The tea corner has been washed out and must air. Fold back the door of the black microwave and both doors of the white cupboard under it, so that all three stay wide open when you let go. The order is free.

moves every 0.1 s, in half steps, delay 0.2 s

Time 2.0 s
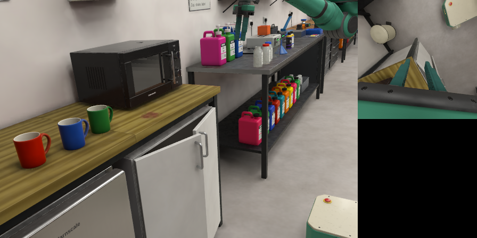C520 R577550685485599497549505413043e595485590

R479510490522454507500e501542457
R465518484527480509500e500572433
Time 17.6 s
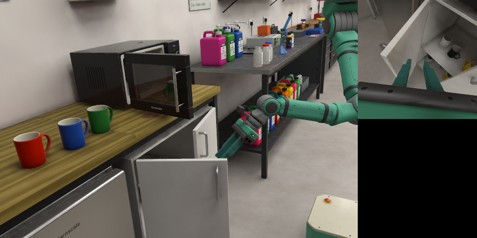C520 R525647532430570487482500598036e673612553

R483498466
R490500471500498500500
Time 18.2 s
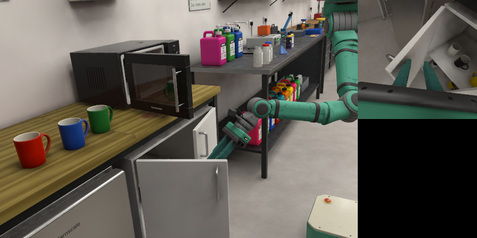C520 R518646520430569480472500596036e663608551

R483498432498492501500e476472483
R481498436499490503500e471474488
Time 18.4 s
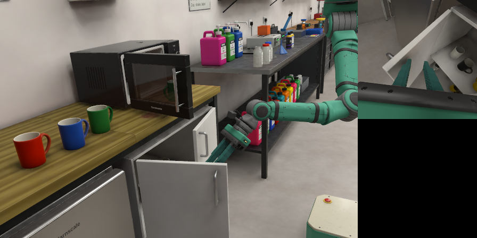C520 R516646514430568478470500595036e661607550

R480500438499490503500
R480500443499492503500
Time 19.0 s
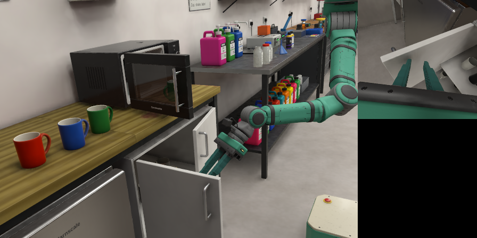C520 R509646494432567471461500592036e651598546

R479500468500494500500
R481500472500496500500
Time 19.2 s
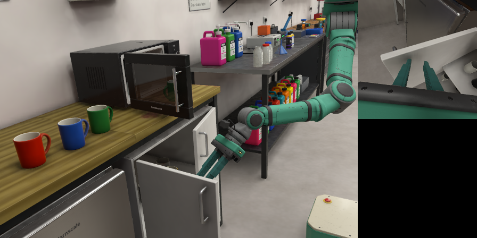C520 R506646490432567469459500591036e646596546

R481498476499496503500
R486500480498496501500
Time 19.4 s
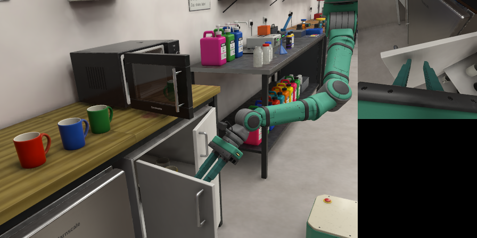C520 R504646487433567468457500590036e643594547

R486498482498496501500e479480499
R488498486
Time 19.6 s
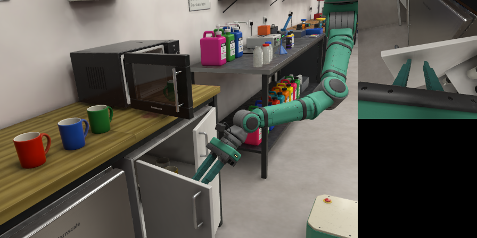C520 R502646484432566467456500590036e639592547

R491500491500498500500
R493500495
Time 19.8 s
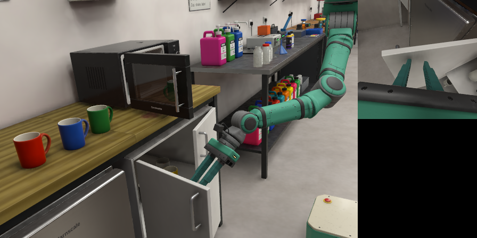C520 R501646482433566466455500589036e637590547

R497498495
hold
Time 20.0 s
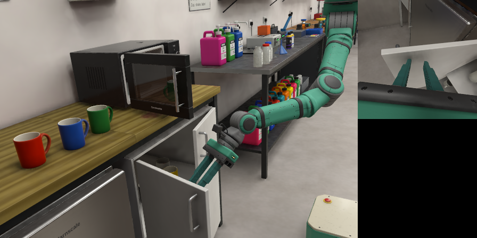C520 R500646482433566466455500589036e635588547

hold
hold
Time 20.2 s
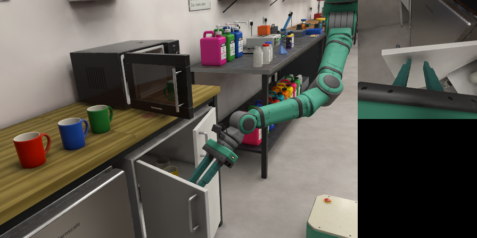C520 R500646481433566466454500589036e634588547

Re496512509
Re492522520
Re489524523
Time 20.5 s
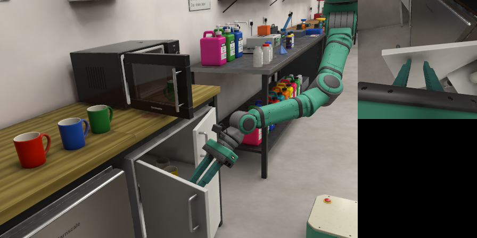C520 R500646481433566466454500589036e634588547

Re489524523
R499500498e488522524
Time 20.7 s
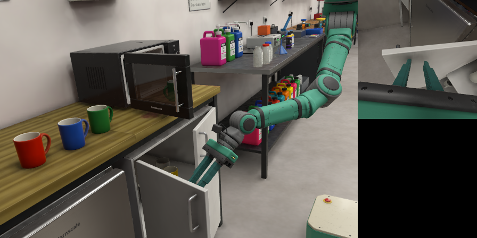C520 R500646481433566466455500589036e633590549

Re486522525
R500498500e486520525
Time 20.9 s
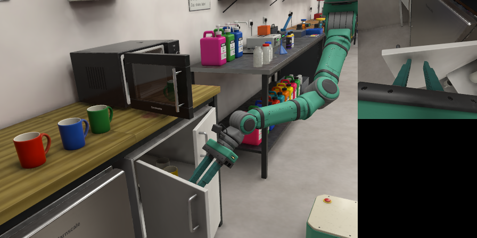C520 R500646481433566466455500589036e632593552

R500500500e486518525
Re484516526
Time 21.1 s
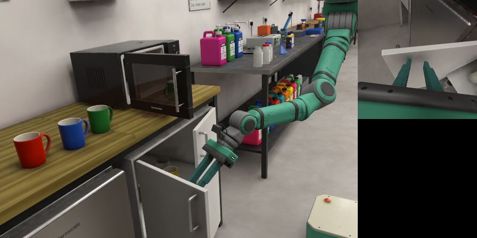C520 R500646481433566466455500589036e631595554

Re484516526
Re483512524
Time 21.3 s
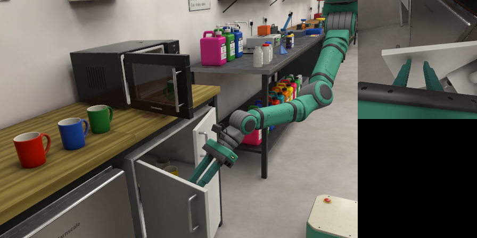C520 R500646481433566466455500589036e629597557

hold
hold
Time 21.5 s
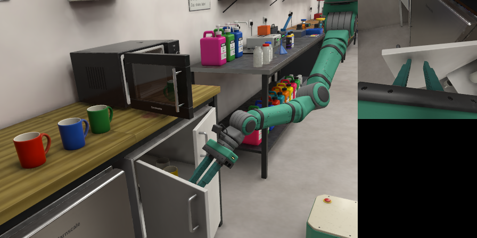C520 R500646481433566466455500589036e627598560

hold
R515498508
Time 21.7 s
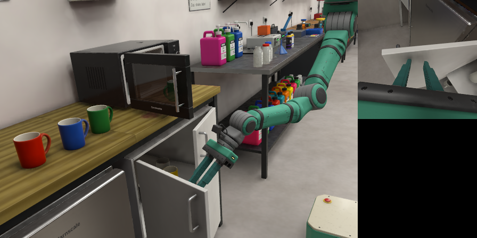C520 R500646481433566466455500589036e626599562

R533500517
R555504528
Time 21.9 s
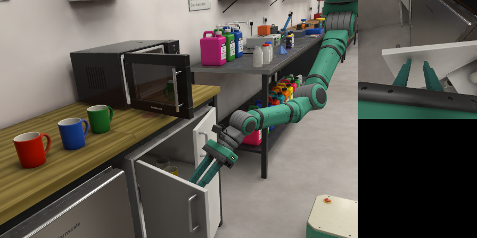C520 R500646481433566466455500589036e626599561

R571504542
R576506560500502500500
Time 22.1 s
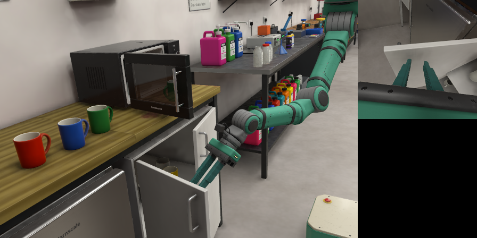C520 R503646483433566466454500589036e630604563

R569508577501506497500
R561510588501508497500
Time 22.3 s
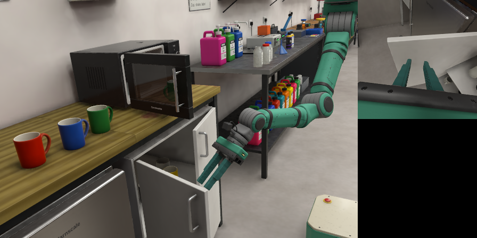C520 R511647487433566466454500589036e638612566

R551512595501510497500
R548512599503512496500
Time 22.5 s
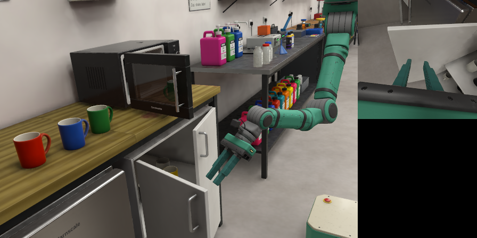C520 R519647495433566467456501590036e645620572

R544514599502514495500
R538514602500516496500
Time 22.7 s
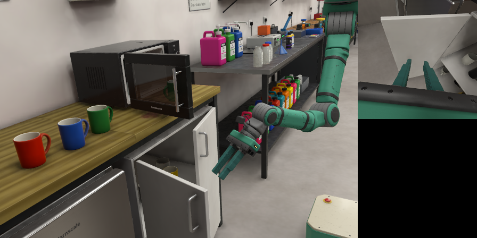C520 R524648506432567469459501591036e650627579

R534512602501518497500
R529512606503522496500
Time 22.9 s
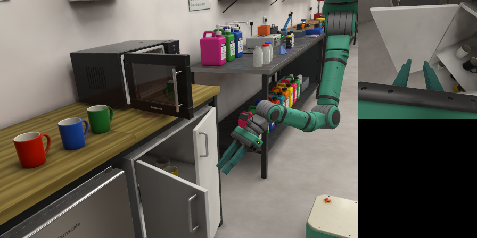C520 R529650517432568473464501593036e655632586

R521514613503526496500
R513516619501528497500
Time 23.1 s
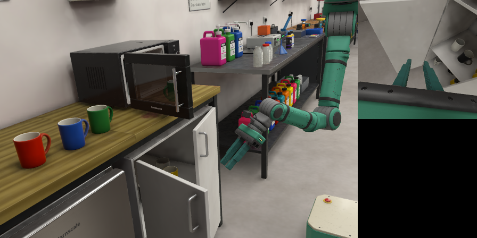C520 R534651527431569477470501595036e659635593

R510516621501528497500e525516545
R506516618503530496500
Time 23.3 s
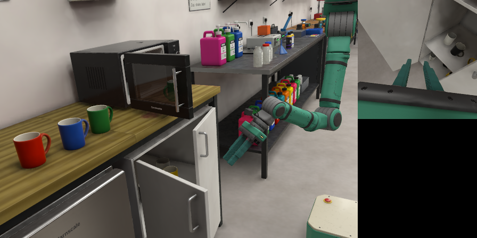C520 R537652539430570484478501598036e662638599

R503516615502532499500
R495520615502532499500
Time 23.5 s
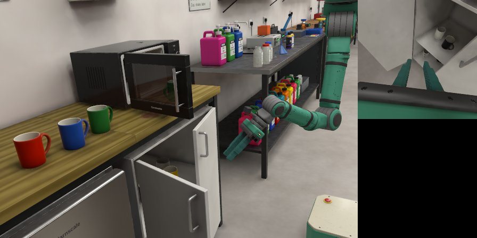C520 R538654552430570491488501599036e665640604

R486520608502528499500
R472522599502526499500
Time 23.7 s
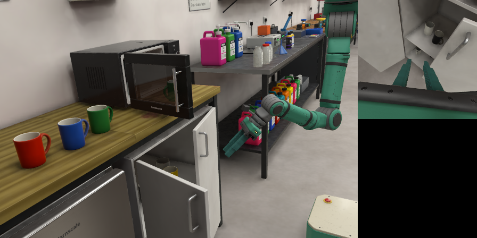C520 R539656565429571500500501600036e667641609

R460524585502524499500
R447522559500518500500
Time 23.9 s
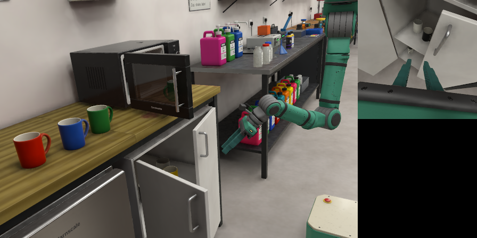C520 R537658577430571508511500599036e668642612

R438520536500510500500
R439518522e465486462
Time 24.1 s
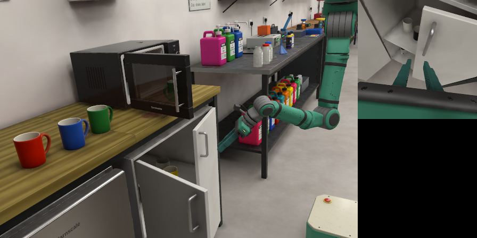C520 R533661587431571514520500598036e666642612

R448516513500502500500
R463510507
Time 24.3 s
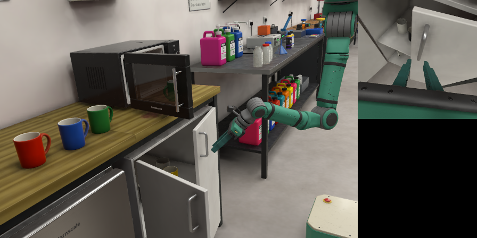C520 R526663591432571517524500597036e662641609

R477506507
hold
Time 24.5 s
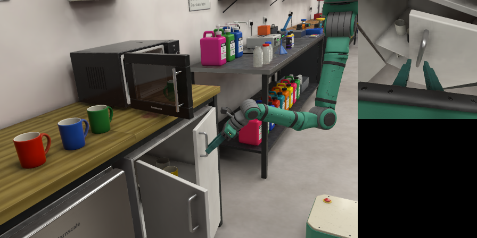C520 R520665593432572517525500597036e658639605

hold
hold
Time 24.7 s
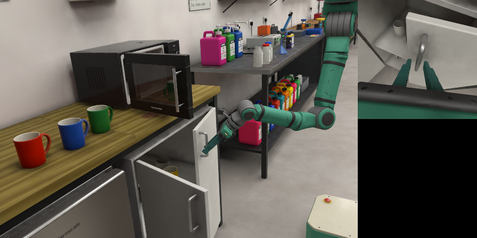C520 R517666594433572518526500597036e657638603

hold
R500498496
